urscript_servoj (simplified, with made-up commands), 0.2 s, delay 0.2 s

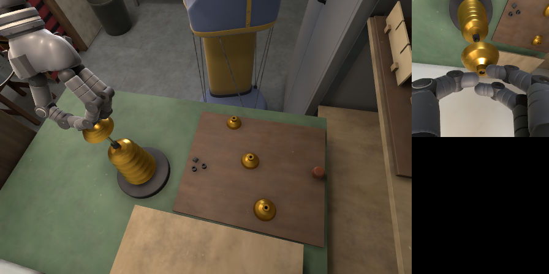R joints 143 54 -123 108 -70 15 58, 795 -369 1263, 44 12 -89, 4 99 16, 0, tips 0 -13 159, 15 17 160, -15 2 156. Torso joints 652. Base. Camera 1039 -103 1624, -47 -7 -88, 5 99 -10
servoj([2.5000, 0.9455, -2.1444, 1.8849, -1.2171, 0.2683, 1.0151])
rq_move(255)
set_thumb([0.000, -0.013, 0.159])
set_index([0.015, 0.017, 0.160])
set_middle([-0.015, 0.002, 0.156])
set_torso([0.652])
set_base([0.000, 0.000, 0.0000])

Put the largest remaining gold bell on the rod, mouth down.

servoj([2.5006, 0.9458, -2.1569, 1.8906, -1.2042, 0.2631, 1.0182])
set_thumb([0.000, -0.004, 0.153])
set_index([0.015, 0.006, 0.155])
